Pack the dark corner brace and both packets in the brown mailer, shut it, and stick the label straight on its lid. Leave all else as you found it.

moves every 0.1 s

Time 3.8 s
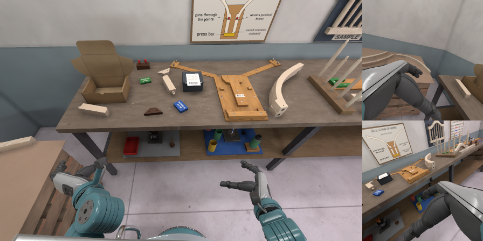C551 R544634302443560557576512563096t515488623i521606624m504606625e573601189 L424616303482556581598506517096t515512623i521394624m504394625e423609208 E502551

hold
Lm500502500
Li498500500m500519499
Li496500500m500544485
Li495500500m501555462
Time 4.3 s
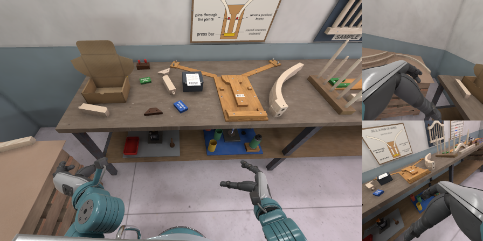C551 R544634302443560557576512563096t515488623i521606624m504606625e573601189 L424616303482556581598506517086t515512623i518395624m504428617e423609208 E502551

Lm502540457
Li498500500m502517469
Lm501504487
Lm500501493
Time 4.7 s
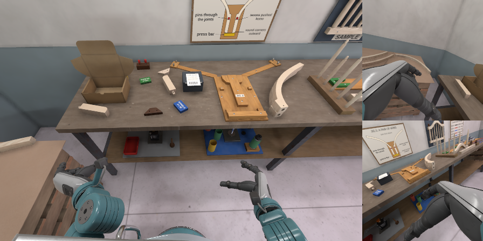C551 R544634302443560557576512563096t515488623i521606624m504606625e573601189 L424616303482556581598506517072t515512623i516395624m506456578e423609208 E502551

hold
Rm500498500 Lm500500497
Ri498500500m500481499
Ri496500500m500456485
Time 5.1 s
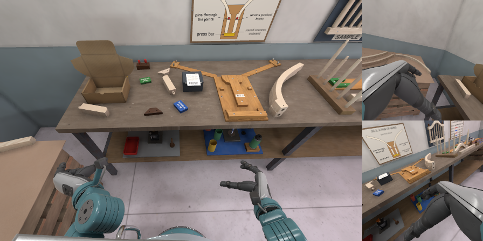C551 R544634302443560557576512563096t515488623i520606624m504593625e573601189 L424616303482556581598506517072t515512623i516395624m506456575e423609208 E502551

Ri495500500m501445462
Rm502459456
Ri498500500m502483469
hold
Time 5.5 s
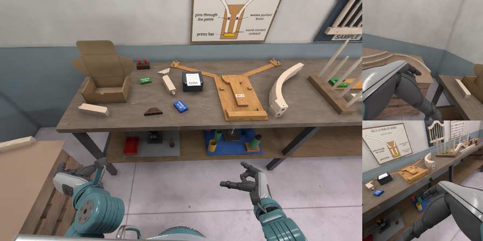C551 R544634302443560557576512563072t515488623i516605624m506544580e573601189 L424616303482556581598506517072t515512623i516395624m506456575e423609208 E502551

Rm500499494
Rm500500496
Rm500500497 L500499501
L499496503503500501500
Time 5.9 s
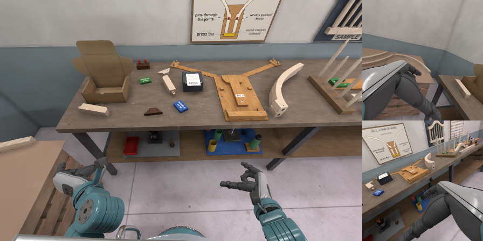C551 R544634302443560557576512563072t515488623i516605624m506544575e573601189 L424615304482556581598506517072t515512623i516395624m506456575e423609208 E502551

L498490507507501501500
L498483513512502502500e498500501
L498476517517503503500e499500502
L499469520521505504500e497501503
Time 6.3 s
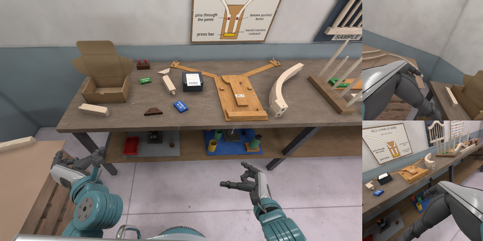C551 R544634302443560557576512563072t515488623i516605624m506544575e573601189 L423607310484538591599507515072t515512623i516395624m506456575e422609209 E502551

L501461522524508505500e494501504
L504455522527510506500e494501505
L509451520529513507500e493500506
L515449518529516508500e492500507
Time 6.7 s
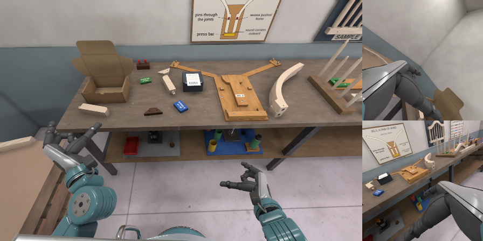C551 R544634302443560557576512563072t515488623i516605624m506544575e573601189 L426585319498499600599512502072t515512623i516395624m506456575e420609211 E502551

L522448515528520509500e491500508
L529451512527524511500e491500508
L536457508523527512500e491500509
L542466505518530514500e490500509
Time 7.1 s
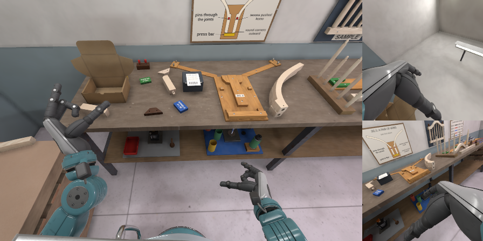C551 R544634302443560557576512563072t515488623i516605624m506544575e573601189 L441564323536467587591532475072t515512623i516394624m506456575e417610215 E502551

L545476503513531515500e489499510
L545488503506531516500e489499511
L542500504499529517500e489499512
L536513506493526518500e489499512
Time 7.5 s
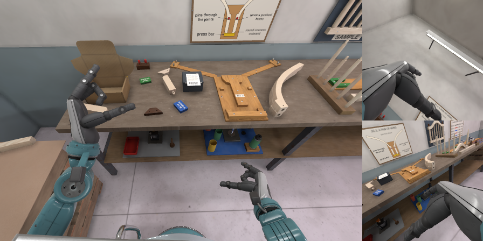C551 R544634302443560557576512563072t515488623i516605624m506544575e573601189 L461561324576476561563552443072t515512623i516394624m506456575e413610220 E502551

L527523508487521518500
L517531511481516518500e490499511
L507536513478511517500e491499511
L496540516476504515500e492498510
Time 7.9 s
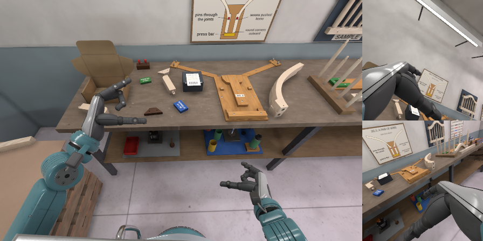C551 R544634302443560557576512563072t515488623i516605624m506544575e573601189 L468576328589511545536545418072t515512623i516394624m506456575e409609225 E502551

L486540517475498513500e493498509
L477537516475493511500e494499509
L471533515476490509500e495499508
L468528513479487507500e496499508
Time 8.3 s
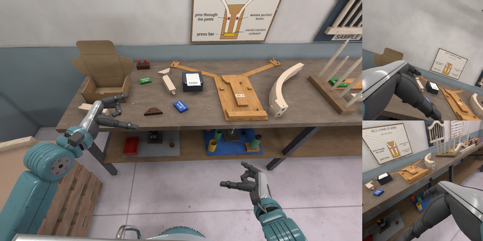C551 R544634302443560557576512563072t515488623i516605624m506544575e573601189 L457592335580539545540519411072t515512623i516394624m506456575e406608228 E502551

L466524511482486506500e496499507
L467519508485485504500e497499506
L470514506487486503500e498499505
L474511504490488503500e498499505
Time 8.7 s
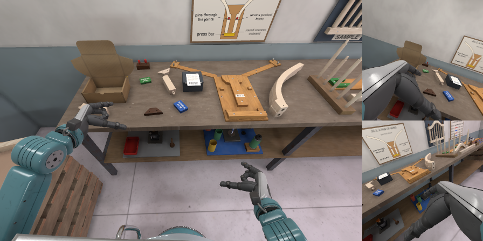C551 R544634302443560557576512563072t515488623i516605624m506544575e573601189 L443600339568554550558504418072t515512623i516394624m506456575e404608231 E502551

L480508502493491502500e498500503
L487505501496493501500e499500502
L494502501e500500501
hold
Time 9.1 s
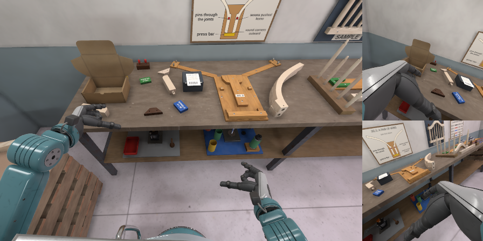C551 R544634302443560557576512563072t515488623i516605624m506544575e573601189 L438602339563557553564500423072t515512623i516394624m506456575e404607232 E502551

L500500500
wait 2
B501501500
L500500500499500500500 B505506501
B510513502
B516520502
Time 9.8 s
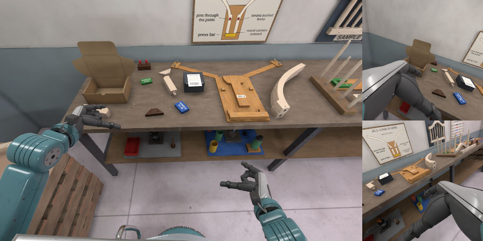C551 R544634302443559557576512563072t515488623i516605624m506544575e573601189 L438602339563558552564500423072t515512623i516394624m506456575e403607232 E502551

B522527503
B527533504
B531538505
B534543505
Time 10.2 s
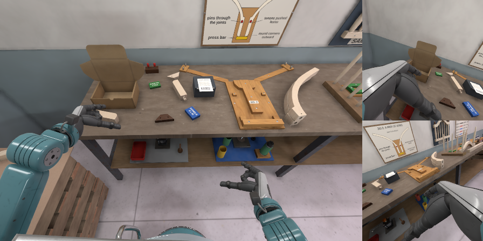C551 R544634302443560557576512563072t515488623i516605624m506544575e573601189 L438602339563558552564500423072t515512623i516394624m506456575e403607232 E502551

B537546505
B540549506
B542552506
B542553506
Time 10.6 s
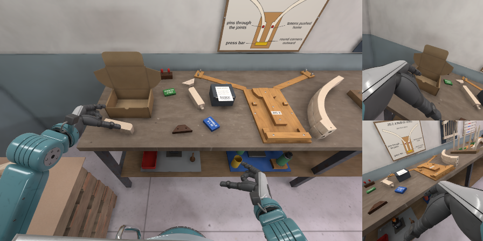C551 R544634302443560557576512563072t515488623i516605624m506544575e573601189 L438602339563558552564500423072t515512623i516394624m506456575e403607232 E502551

B542552506
B542551506
B540550506
B538548506
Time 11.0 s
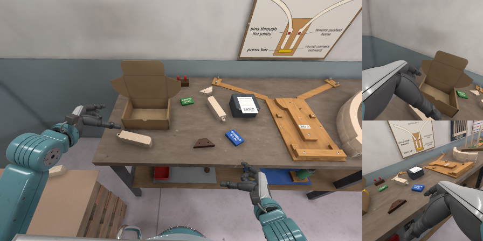C551 R544634302443560557576512563072t515488623i516605624m506544575e573601189 L438602339563558552564500423072t515512623i516394624m506456575e403607232 E502551

B535544505
B531539505
B527533504
B523527503
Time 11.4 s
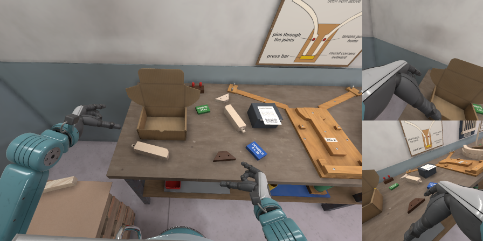C551 R544634302443560557576512563072t515488623i516605624m506544575e573601189 L438602339563557552564500423072t515512623i516394624m506456575e404607232 E502551

B517521502
B512515502
B506508501
hold
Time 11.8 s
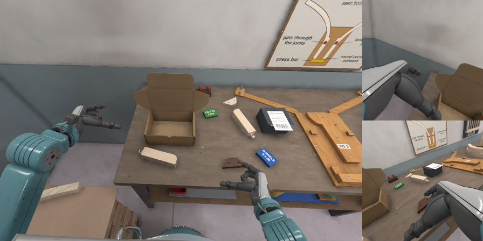C551 R544634302443560557576512563072t515488623i516605624m506544575e573601189 L438602339563557552564500423072t515512623i516394624m506456575e404607232 E502551

hold
hold
hold
hold
